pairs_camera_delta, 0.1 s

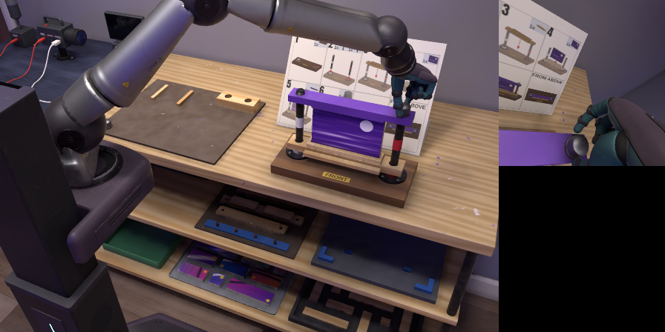R 350 -136 1116, 5 78 63, 81 -40 43, 18, tips 6 24 125, 24 69 125, 7 45 69, -10 42 62, -22 41 55. Base. Camera 847, -4 -78 -63

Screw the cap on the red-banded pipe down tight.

position x=+0 y=+0 z=+0 grip=-12 thumb thumb_x=-8 thumb_y=+10 thumb_z=+0 index index_x=+7 index_y=-9 index_z=-1 middle middle_x=+0 middle_y=+0 middle_z=-1 ring ring_x=+0 ring_y=+0 ring_z=+0 little little_x=+0 little_y=+0 little_z=+0 | base forward=+0 left=+0 turn_left=+0.0
